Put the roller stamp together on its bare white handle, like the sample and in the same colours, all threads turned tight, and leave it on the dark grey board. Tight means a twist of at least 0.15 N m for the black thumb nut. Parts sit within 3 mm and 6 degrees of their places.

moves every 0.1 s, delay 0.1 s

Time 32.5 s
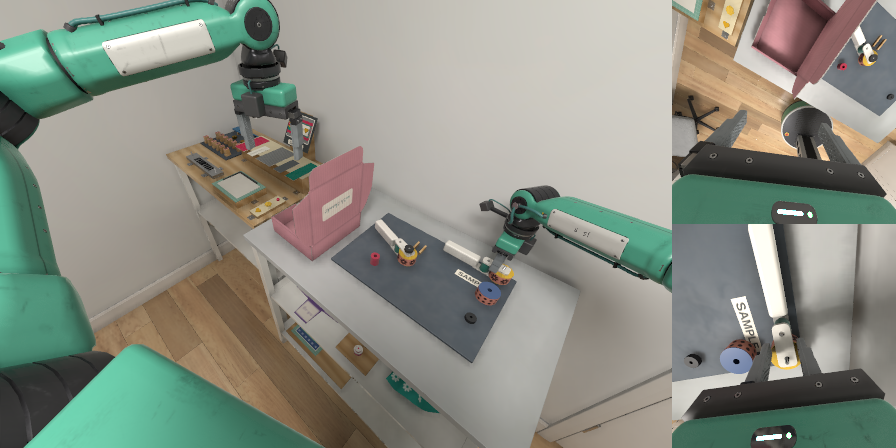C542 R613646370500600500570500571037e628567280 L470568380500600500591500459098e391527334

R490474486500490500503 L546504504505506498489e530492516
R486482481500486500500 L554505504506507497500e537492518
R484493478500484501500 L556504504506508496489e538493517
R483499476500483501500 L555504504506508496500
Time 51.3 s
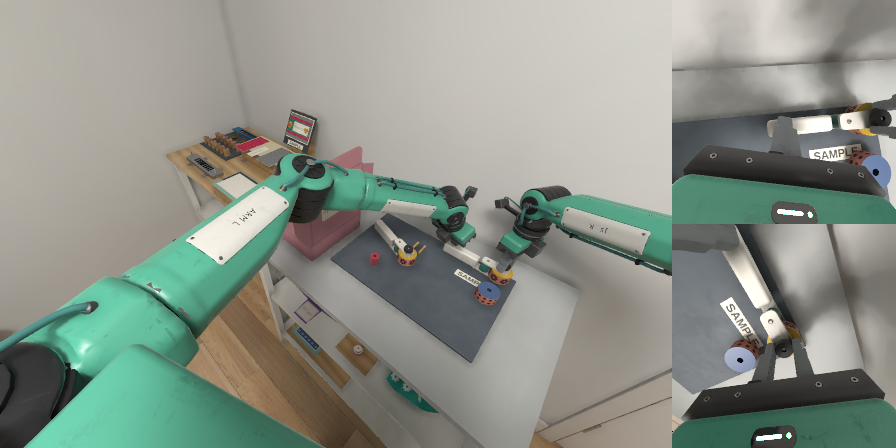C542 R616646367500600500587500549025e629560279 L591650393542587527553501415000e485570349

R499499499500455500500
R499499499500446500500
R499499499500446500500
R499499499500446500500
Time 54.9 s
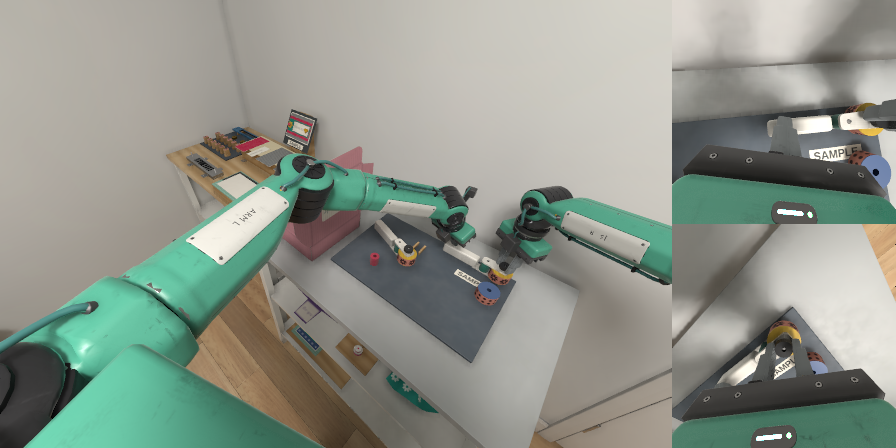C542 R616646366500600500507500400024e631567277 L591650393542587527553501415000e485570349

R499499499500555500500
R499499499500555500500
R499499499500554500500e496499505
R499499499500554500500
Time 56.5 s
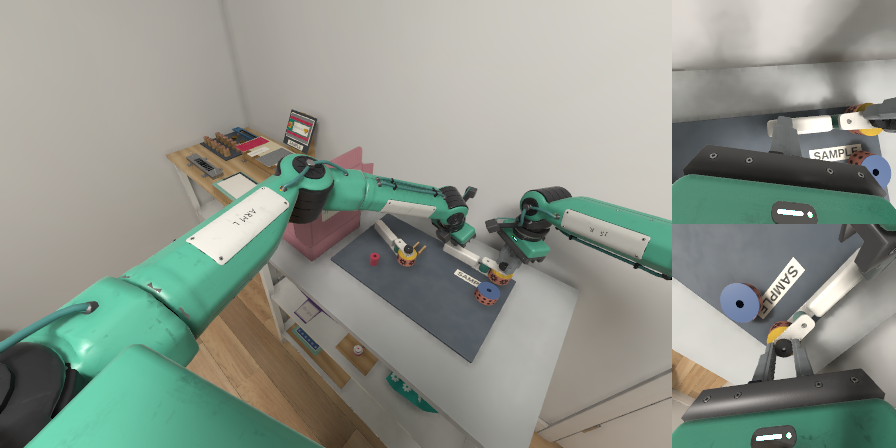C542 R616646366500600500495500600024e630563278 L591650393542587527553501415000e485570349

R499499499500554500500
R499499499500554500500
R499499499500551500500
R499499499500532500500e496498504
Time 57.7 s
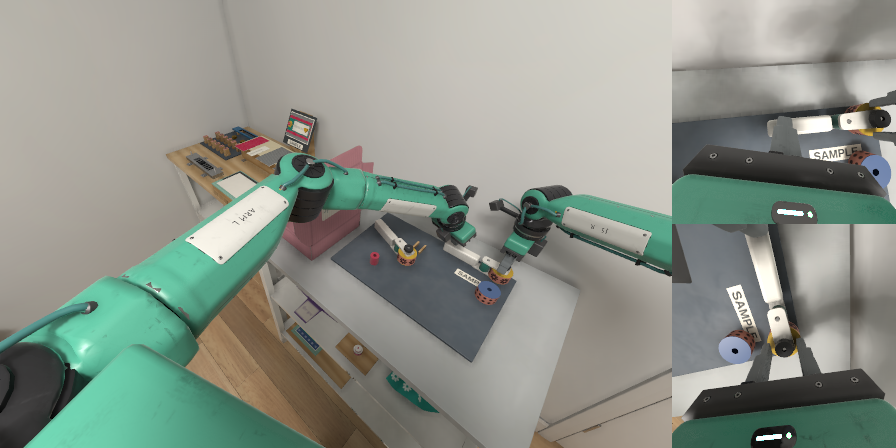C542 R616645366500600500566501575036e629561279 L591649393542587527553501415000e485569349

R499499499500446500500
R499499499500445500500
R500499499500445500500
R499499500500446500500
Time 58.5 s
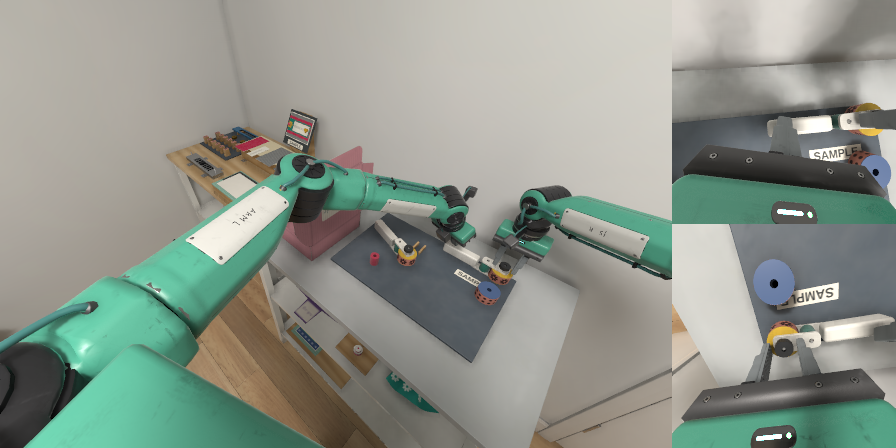C542 R616646366500600500415500553036e630564278 L591649393542587527553500415000e485570349

R499499500500445500500
R499499500500446500500
R499499499500446500500
R499499499500446500500
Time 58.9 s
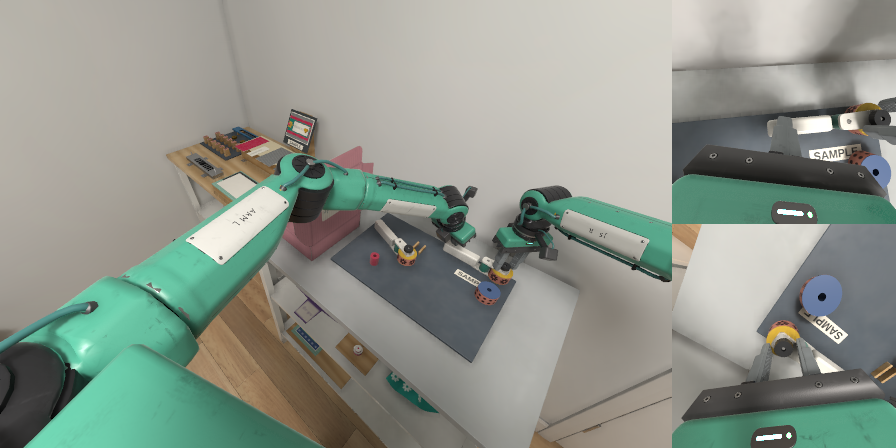C542 R616646367500600500403500475036e630566278 L591649393542587527553500415000e485570349

R500499499500446500500
R499499499500445500500
R499499499500445500500
R499499499500446500500e497501503
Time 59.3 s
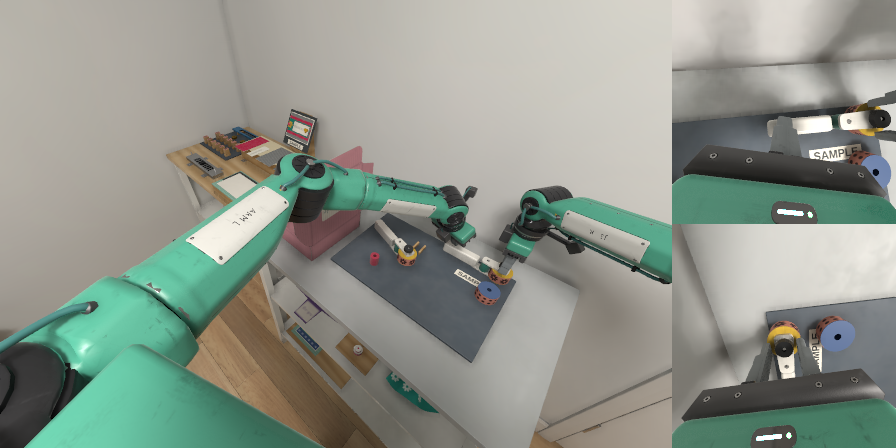C542 R616646367500600500444500417036e630567277 L591649393542587527553501415000e485570349

R500499499500446500500
R499499500500446500500
R499499499499446500500
R499499499500446500500
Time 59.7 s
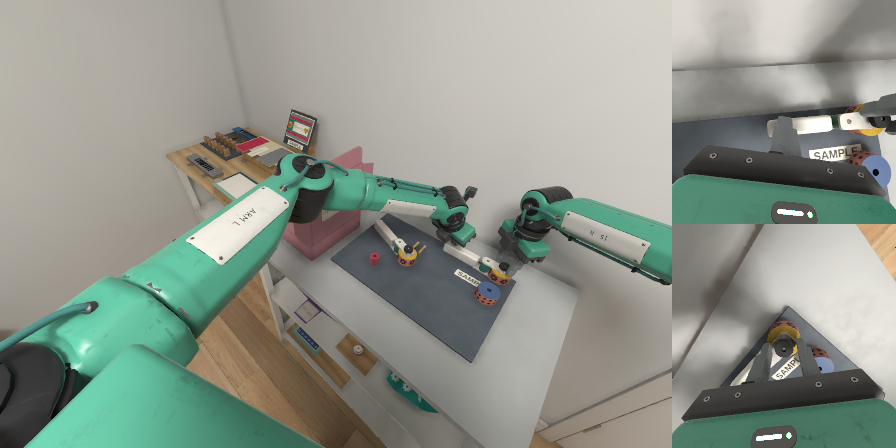C542 R616646367500600500532500405036e630567277 L591650393542587527553501415000e485570349

R499499500500445500500
R499499499500445500500
R499499499500446500500
R499499499500454499485
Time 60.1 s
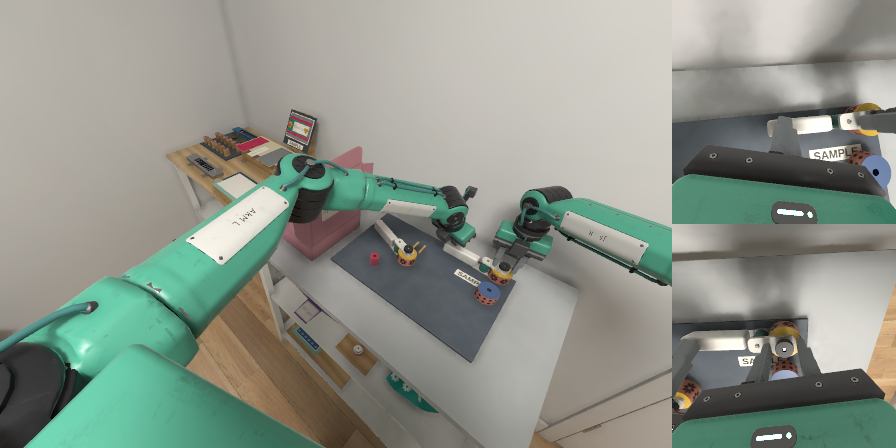C542 R616646366499600500591501459036e631569277 L591650393542587527553500415000e485570349

R499499500500491499500
R499499500500531500500e496497503
R499499500500551500500
R499499500500555500500
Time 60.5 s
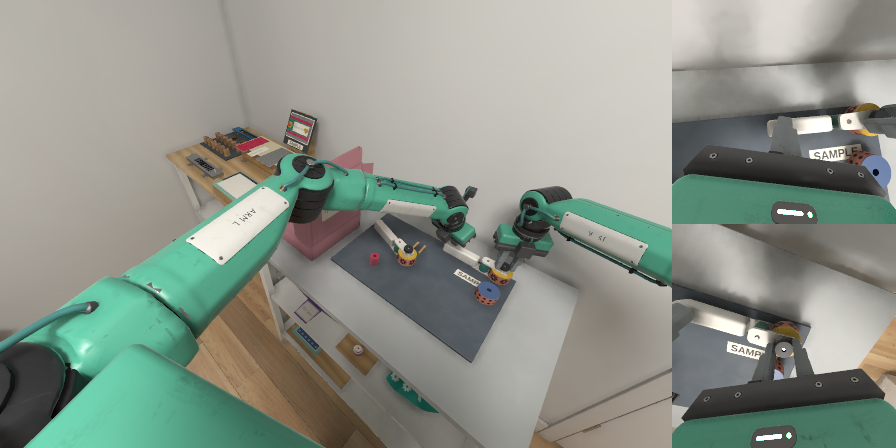C542 R616646367500600500589500455025e630568277 L591650393542587527553501415000e485570349

R499499499500555500496
R499499499501554500500
R499499499501554500500
R499499500500554500500
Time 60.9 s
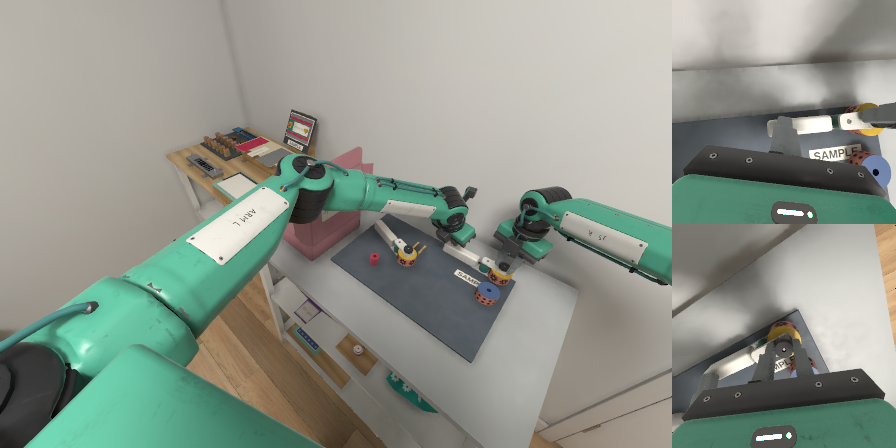C542 R616646366500600500528500404025e631568277 L591650393542587527553501415000e485570348

R499499500500555500500
R498499499500555500500
R498499499500554500500e496498505
R499499500500554500500
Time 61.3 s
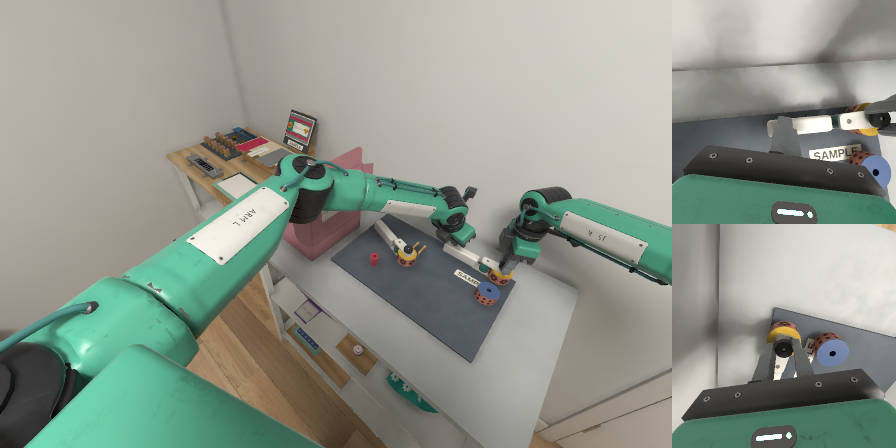C542 R616646367500600500457500410025e630568277 L591650393542587527553501415000e485570349

R499499500500555500500
R499499500500555499500
R499499500500554499500
R499499500501554500500
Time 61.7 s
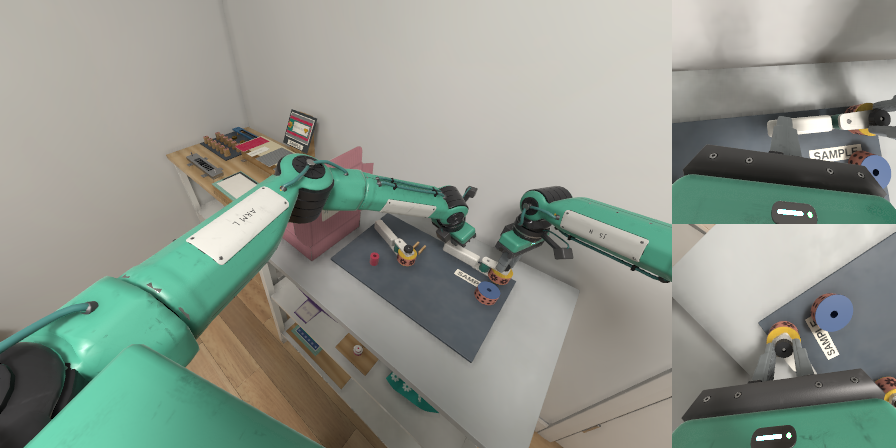C542 R616646367500600499405500469025e630566278 L591650393542587527553501415000e485570349

R499499500501555500500
R499499500500555499500
R499499499500554499500e496498504
R499499499500554500500
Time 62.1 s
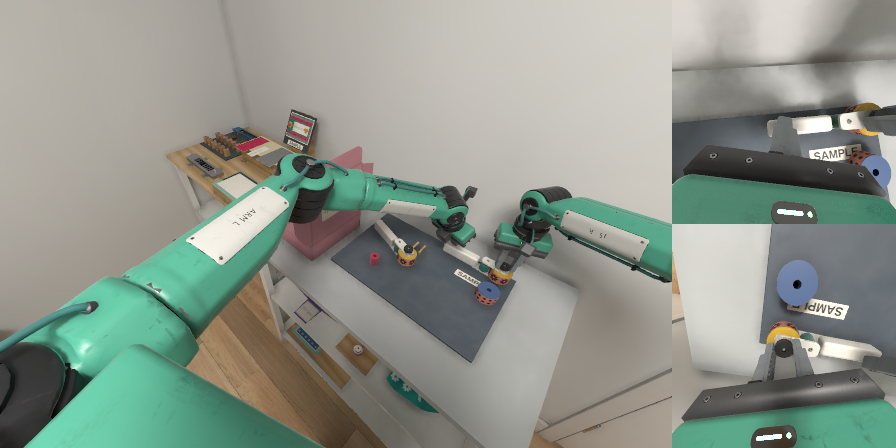C542 R616646367500600500413500548025e630566278 L591650393542587527553501415000e485570349

R499499499500554500500
R499499499500555500500
R499499499500555500500
R499499499500554499500e496497503
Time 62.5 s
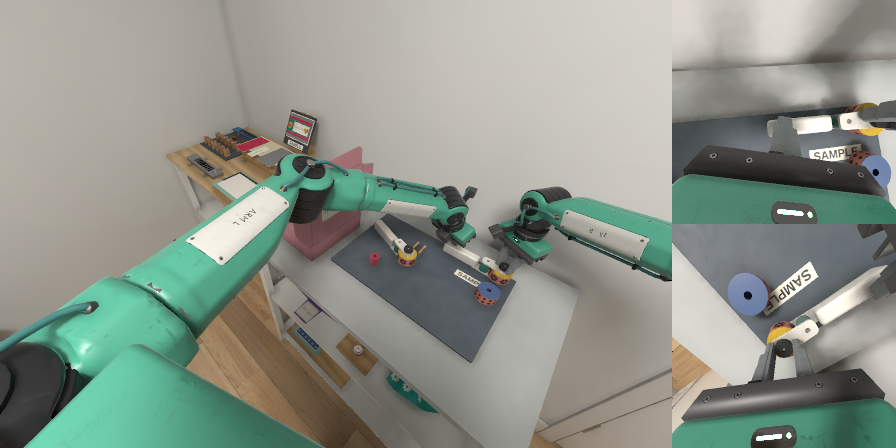C542 R616646366500600500475500597025e630564278 L591650393542587527553500415000e485570349

R499499499500554499500
R499499499500555500500
R499499499500555500500
R499499499500551500500
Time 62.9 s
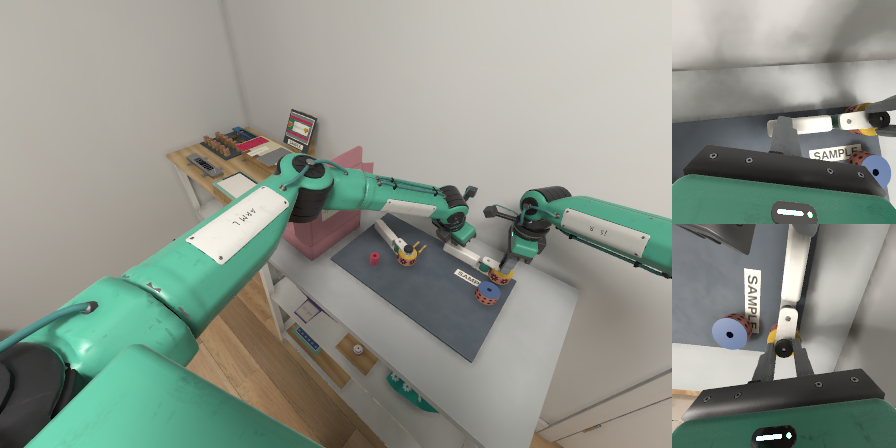C542 R616646366500600500554500584025e629562279 L591649393542587527553500415000e485570349

R499499499500532500500
hold
hold
hold
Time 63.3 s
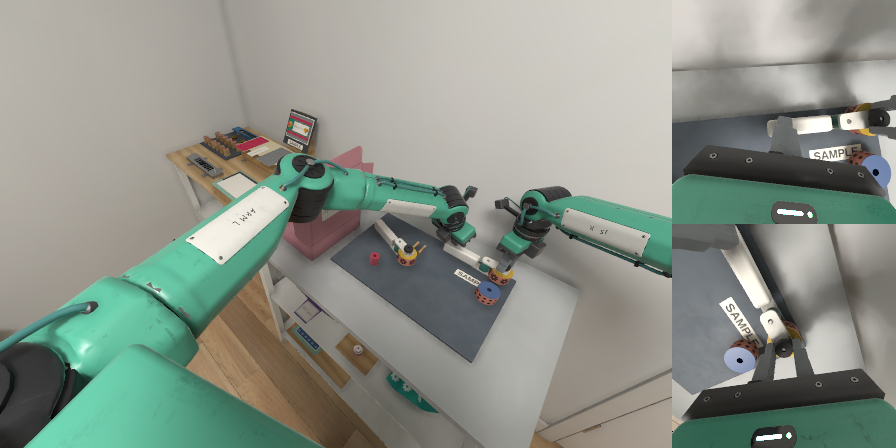C542 R616646366500600500587500549025e629562279 L591649393542587527553500415000e485570349

R499499499500477500511
R499499499500455500500e497503503
R499499499500446500500
R499498500500445500500
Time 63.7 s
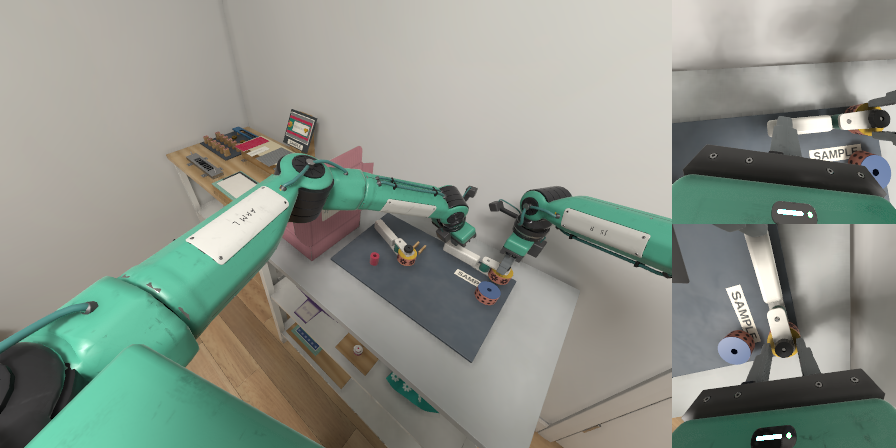C542 R616646366500600500559500581036e629562279 L591649393542587527553501415000e485570349

R499499499500446500500
R499499499500446500500
R499499499500446500500
R499499500500446500500
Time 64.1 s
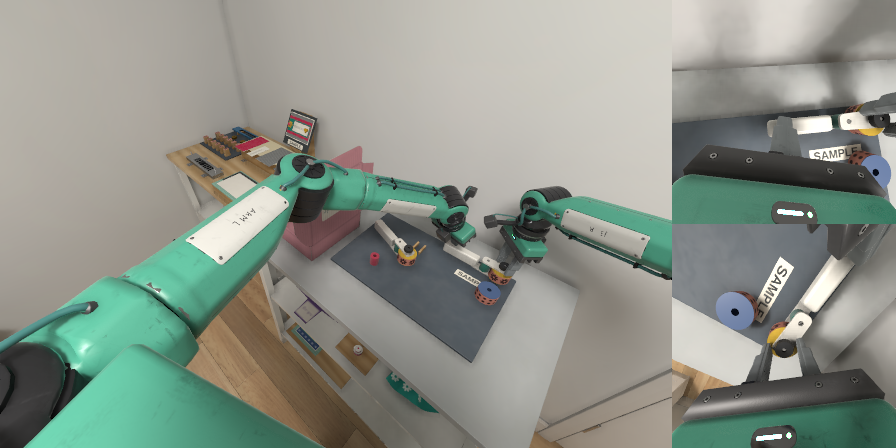C542 R616646366500600500481500598036e630564278 L591649393542587527553501415000e485570349

R499499500500445500500
R499499499500445500500
R499499499500446500500
R499499499500446500500e497502503
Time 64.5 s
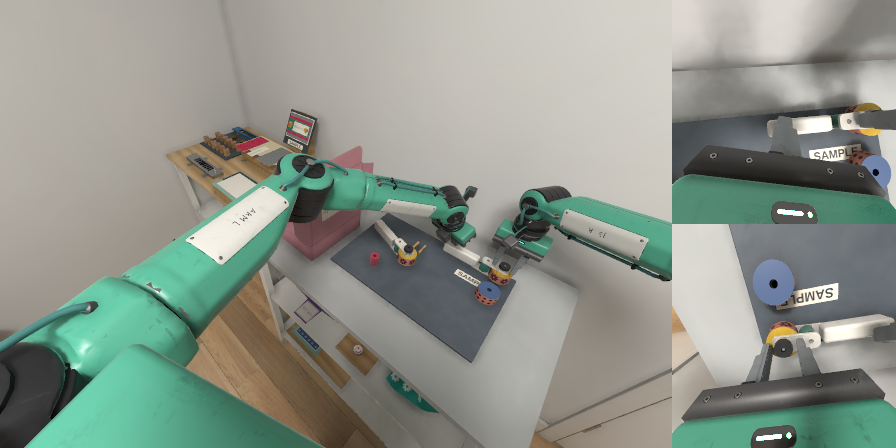C542 R616646366500600500421500561036e630565278 L591649393542587527553500415000e485570349

R499499499500445500500
R499498500500446500500
R499499499500446500500
R499499499500446500500
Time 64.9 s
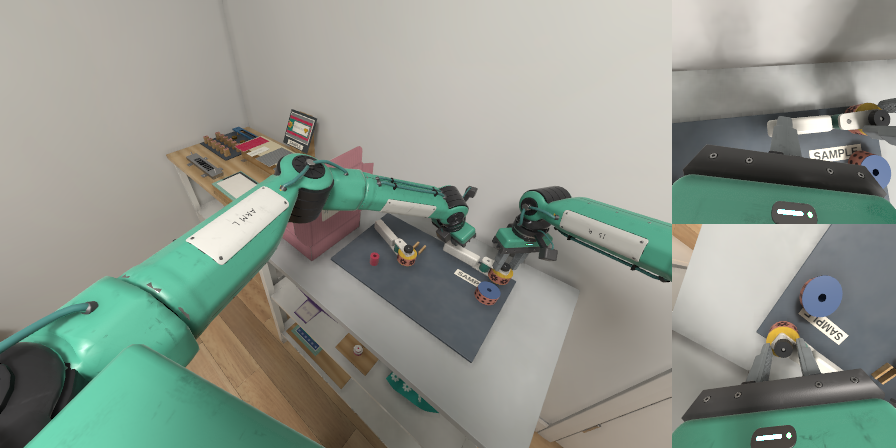C542 R616646367500600500403500475036e630566278 L591649393542587527553501415000e485570349

R500499499500445500500
R499499500500446500500
R499499500500446500500
R499499499500445500500
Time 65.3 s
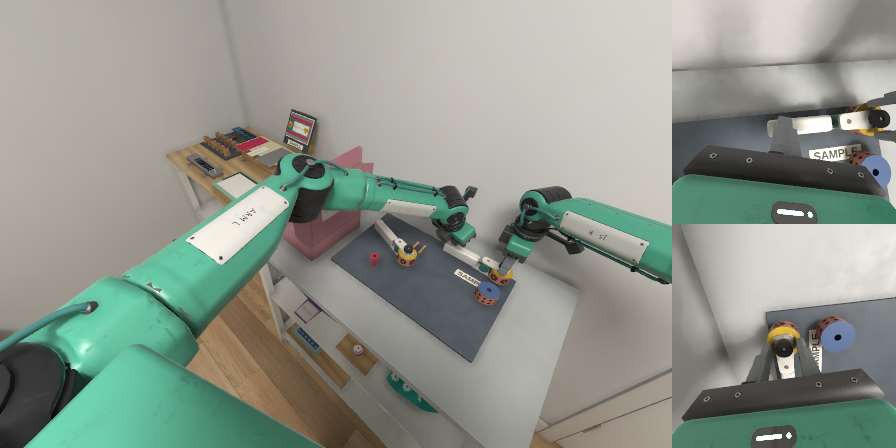C542 R616646367500600500452500412036e630567277 L591649393542587527553501415000e485570349

R500499499500445500500
R499499499499446500500e496501503
R499499499499446500500
R499498500500446500500
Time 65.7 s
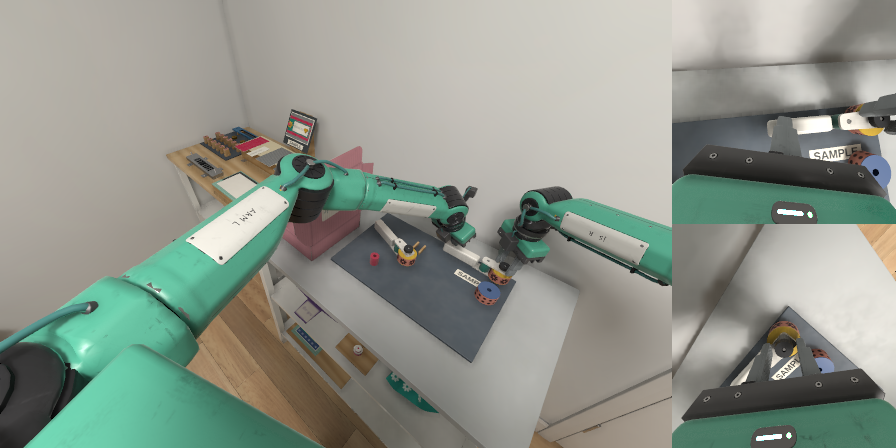C542 R616646367500600500532500405036e630567277 L591650393542587527553501415000e485570349

R499499499500446500500
R499499499500446500500
R499499499500445500500
R499499499500449500500
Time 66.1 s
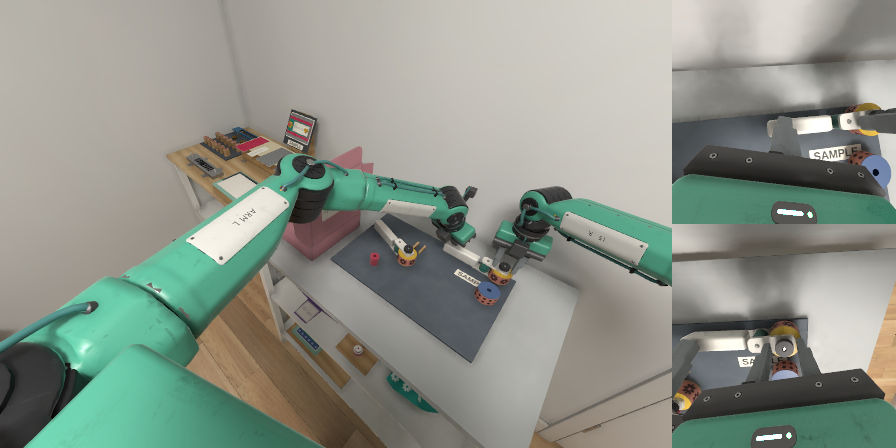C542 R616646367500600500591500458036e631569277 L591650393542587527553501415000e485570349

R499499499500469500500
R499499500500489500500
hold
R499499499500500500479
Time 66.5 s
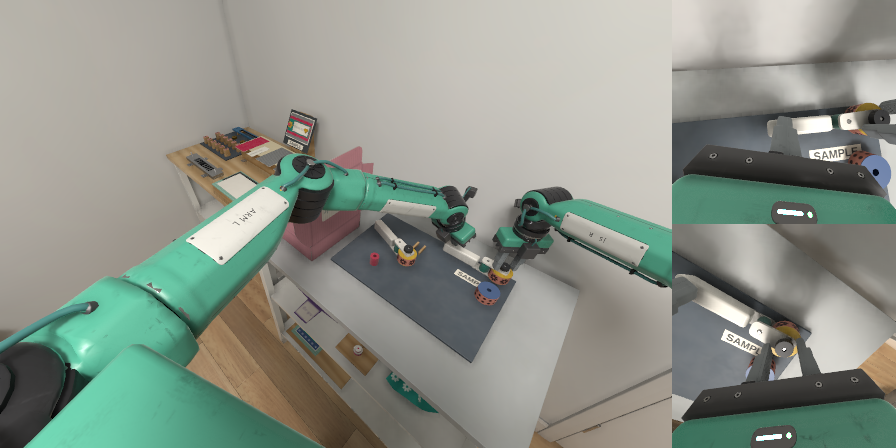C542 R616646367499600500600501496036e631569277 L591650393542587527553501415000e485570349

hold
hold
hold
R499499500500504499500
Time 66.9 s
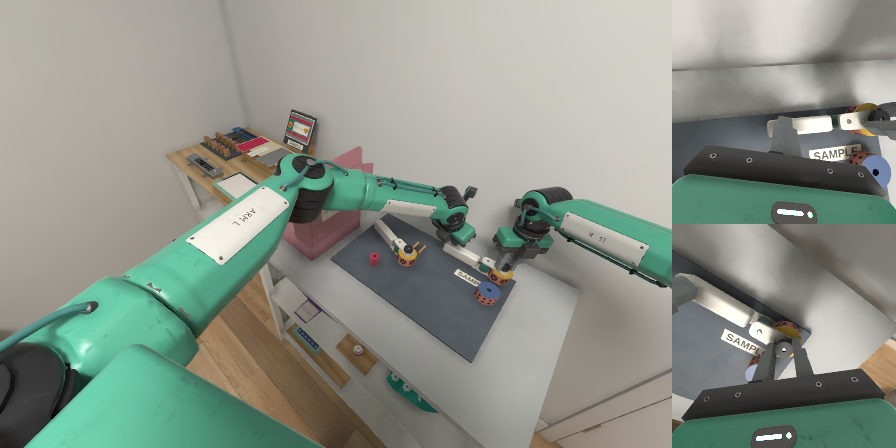C542 R616646366499600500600501496024e631569277 L591650393542587527553500415000e485570349

R499499500500522499500
R499499500500542500500e496499504
R499499499500551500500
R499499499500552500500
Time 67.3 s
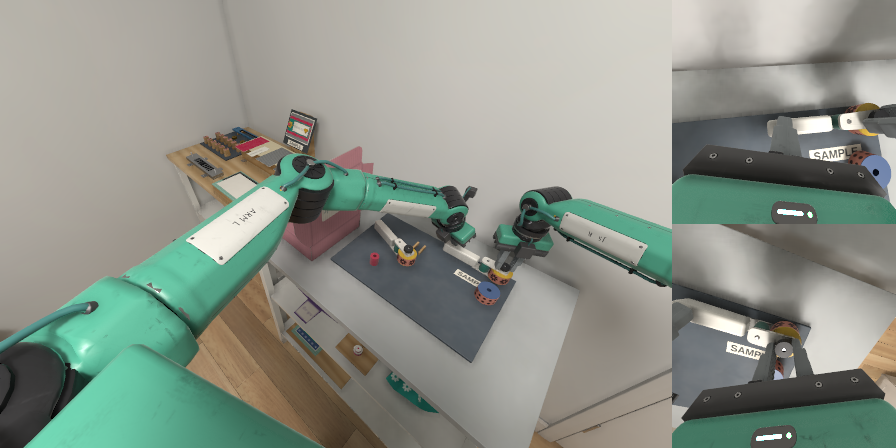C542 R616646367500600500589500455024e630568277 L591649393542587527553501415000e485570349

R499499499500553500500
R499499500500553500500
R499499500500553500500
R499499499500553500500
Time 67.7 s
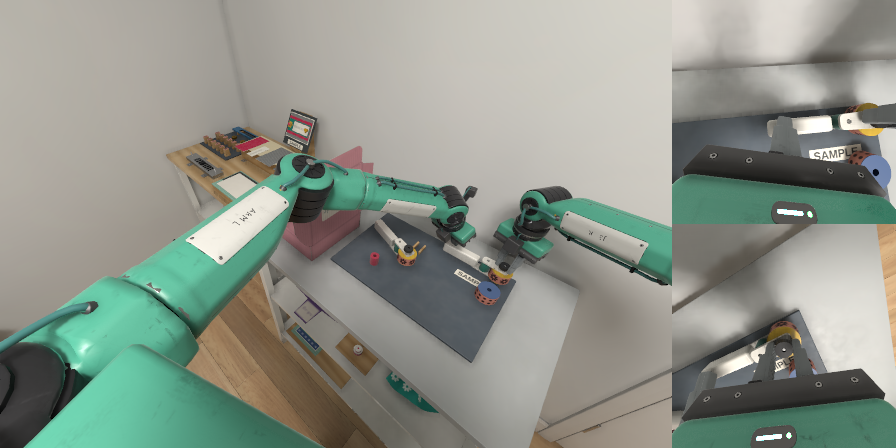C542 R616646367500600500531500405024e630568277 L591649393542587527553501415000e485570349

R498499499500553500500e497497502
R499499499500553499500
R499499500500553499500
R499499500501553500500
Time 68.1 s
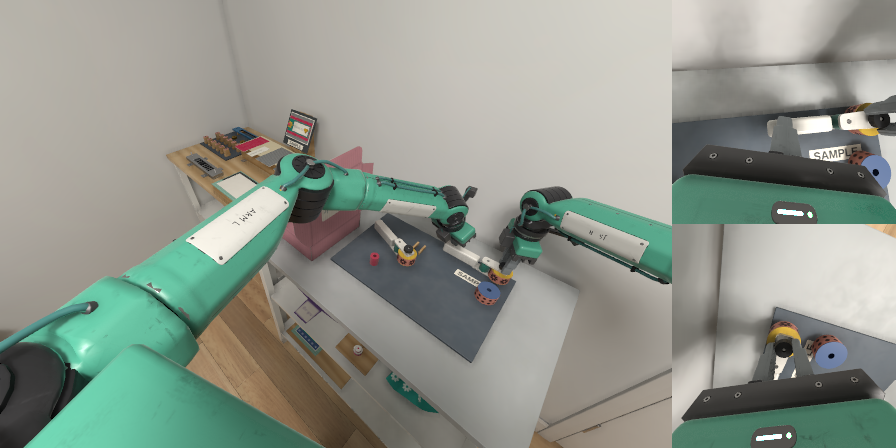C542 R616646366500600500453500412024e630567278 L591650393542587527553501415000e485570349

R499499500501553500500
R499499500500553500500
R499499500500553499500
R499499500500553499500
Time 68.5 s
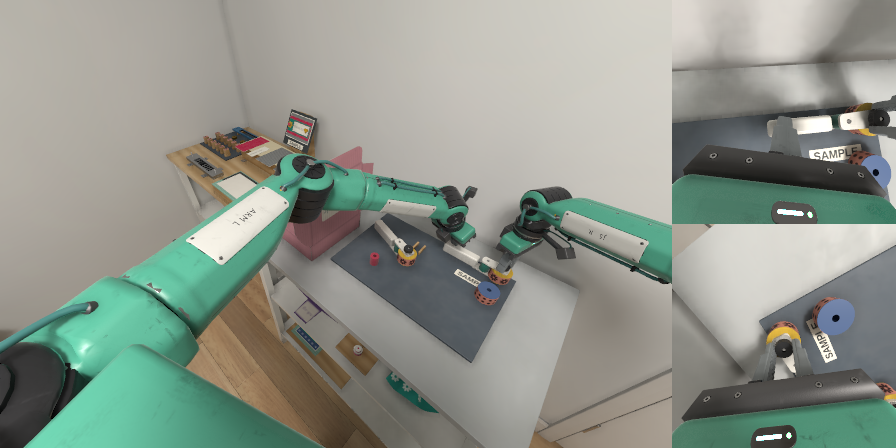C542 R616646367500600500404500472024e630566278 L591650393542587527553501415000e485570349

R499499500501552500500e497497503
R499499500501553500500
R499499499500553500500
R499499499500553500500
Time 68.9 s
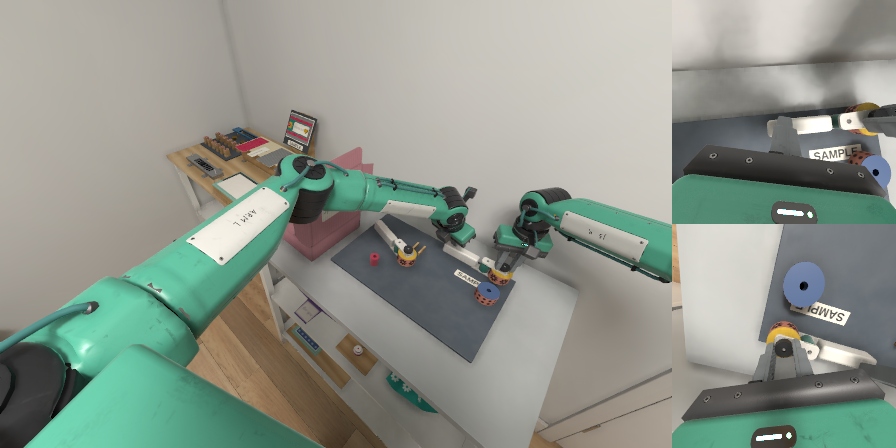C542 R616647367500600500408500539024e630565278 L591650393542587527553501415000e485570349

R498499499500553500500
R498499499500553500500
R499499499500553500500
R499499500500553500500
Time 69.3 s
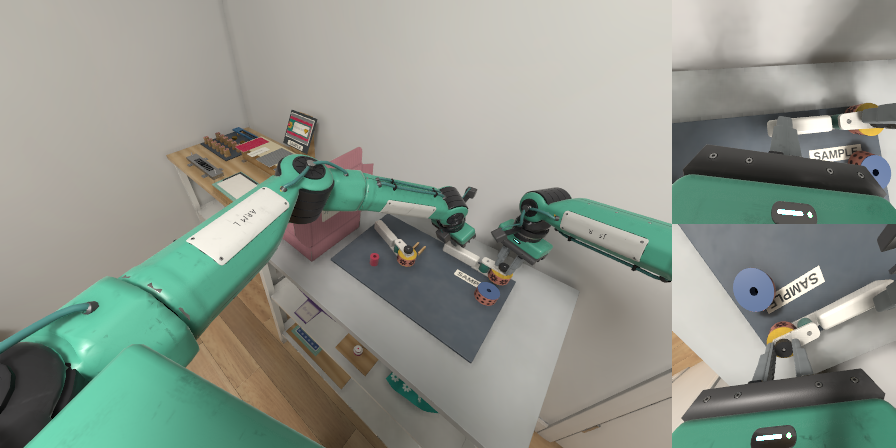C542 R616647366500600500473500596024e630565278 L591650393542587527553501415000e485570349

R499499500500553500500e495496505
R498499500500554500500
R499498500500554500500
R499498500500550500500
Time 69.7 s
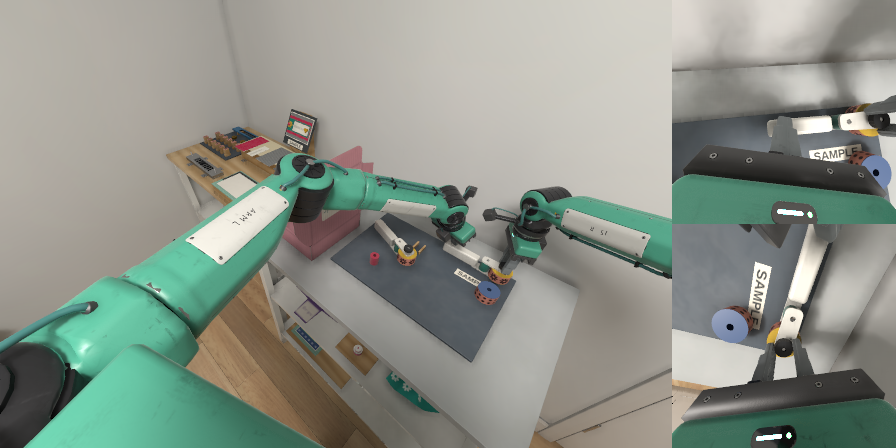C542 R615646367500600500550500587025e629562279 L591649393542587527553501415000e485569349

R500499500500532499500
hold
R500499499500502500500
hold
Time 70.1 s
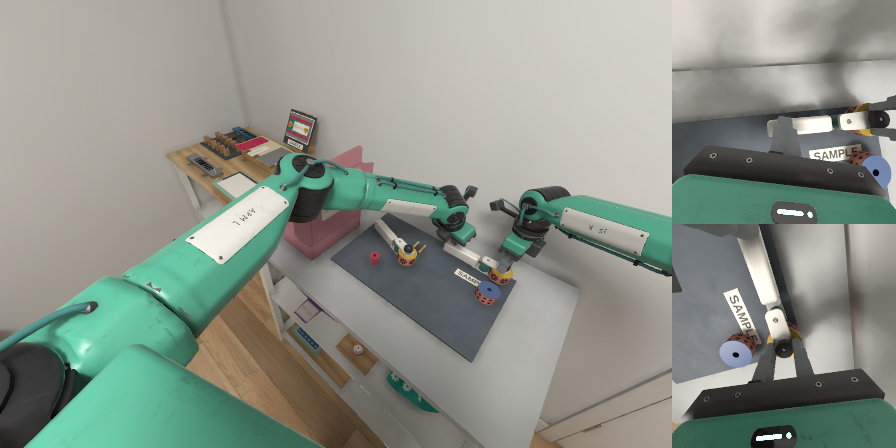C542 R616646367500600500578500563025e629561279 L591649393542587527553501415000e485570349

R500499499500500500520
hold
hold
hold
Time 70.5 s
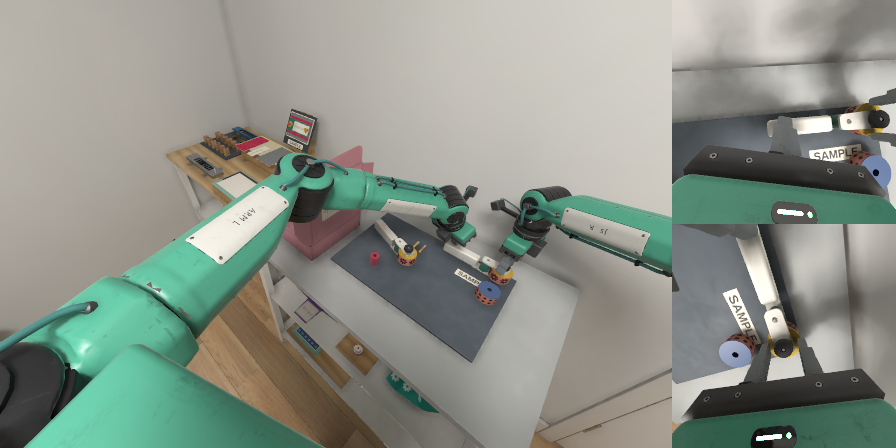C542 R616646367500600500578500562044e629561279 L591649393542587527553501415000e485570349

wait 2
R499494499
R499489499 L498500499
R499480499 L498496499
R500473497500500500515 L497489498500499500510
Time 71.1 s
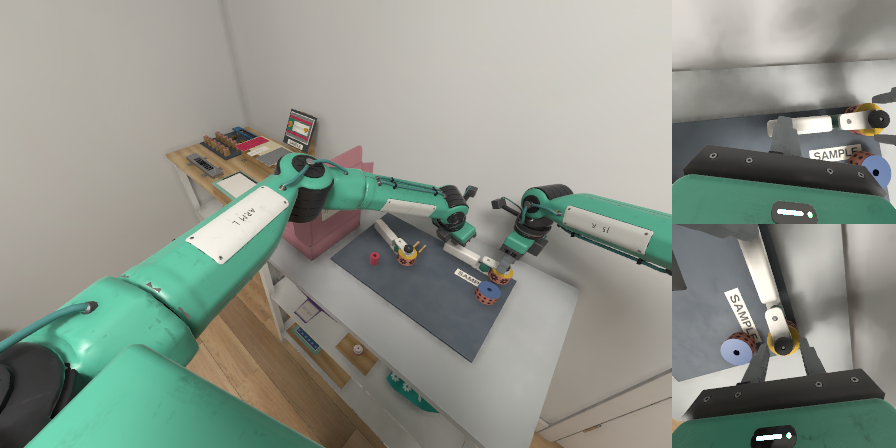C542 R616643366500600500578500562044e630559278 L591649393542587527553500415000e484569349

R504464493 L495476497500499499509
R507459488500500500536 L492466495500500500535
R511459483 L488459492e485474507
R513462480500500500540 L485455490500500500540e482468506
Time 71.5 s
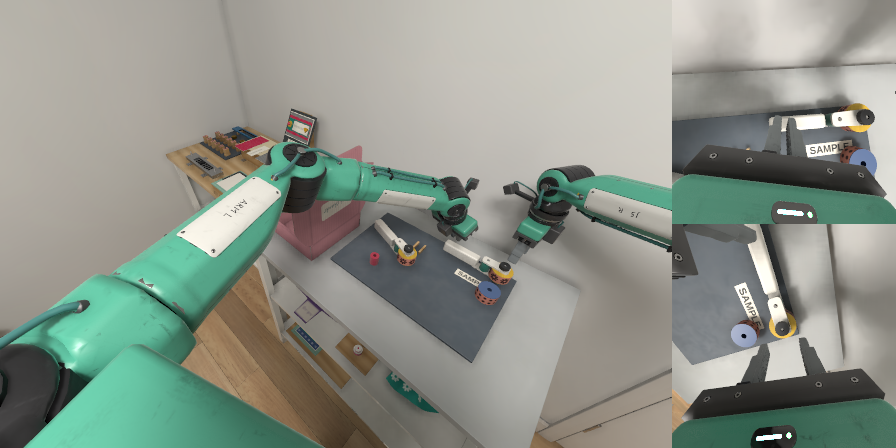C542 R618628363500600500578500563049e635550272 L588638392542587527554500416028e479560351

R512468482500500500535 L485458491500500500532
R509475485500500500518 L487466491499500500522
R506482490 L490476494
R503489493 L493485497
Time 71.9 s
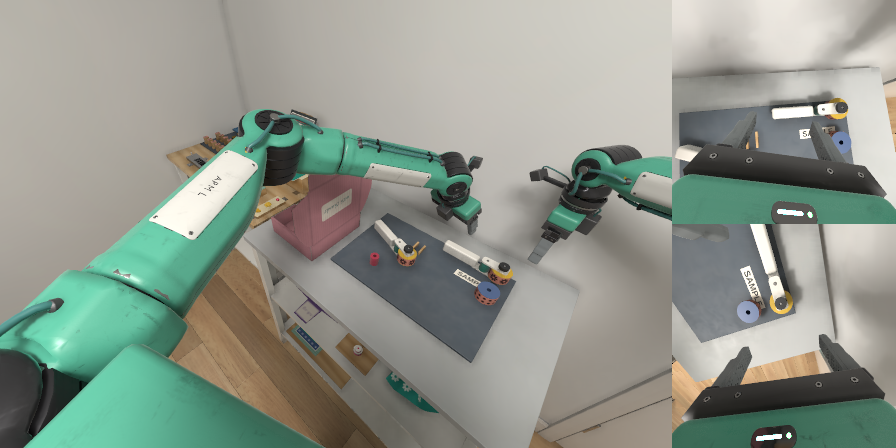C542 R623616356500600500578500562100e640544265 L583622388542586527554500416080e471550353

R501494497 L497493498
hold
hold
hold
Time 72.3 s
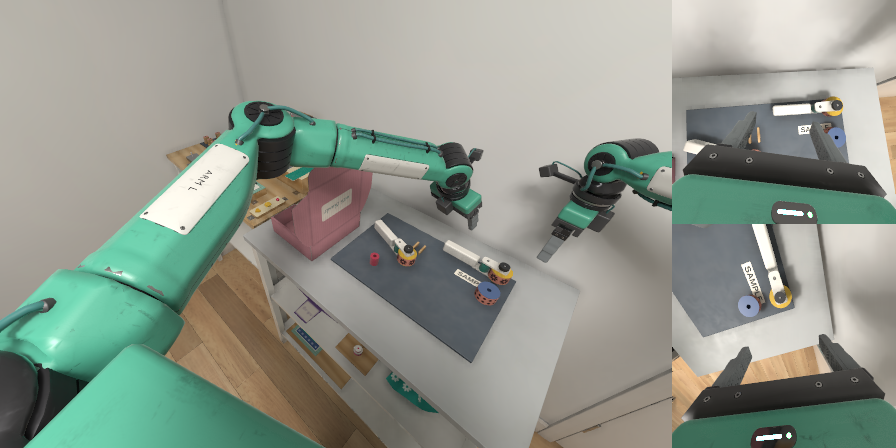C542 R624614355500600500578500563100e640544264 L582620388542587527554500416080e470549353

hold
hold
hold
hold
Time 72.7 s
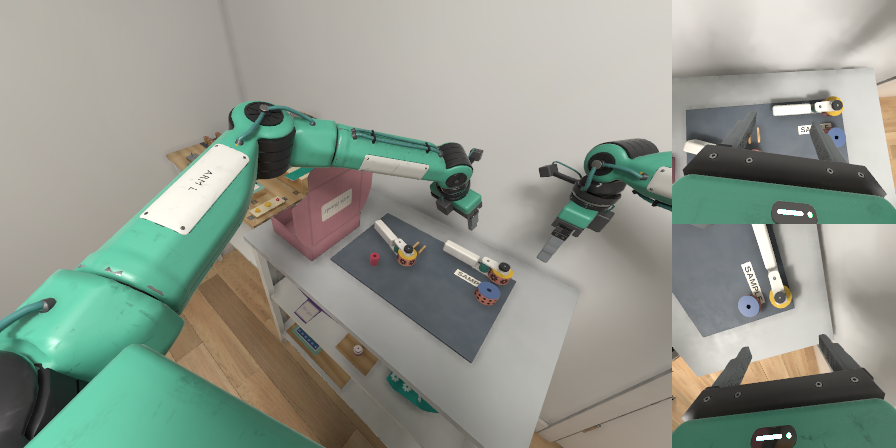C542 R624614355500600500578500563100e640544264 L582620388542587527554500416080e470550353

hold
hold
hold
hold
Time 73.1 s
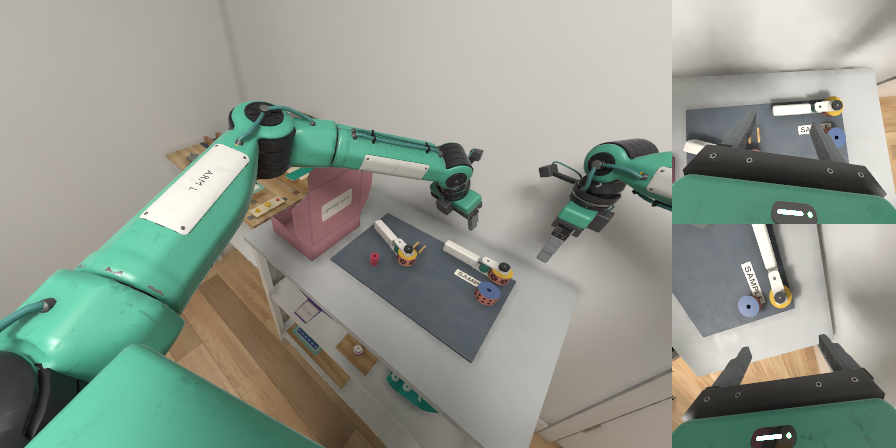C542 R624614355500600500578500563100e640544264 L582620388542587527554500416080e470550353

done
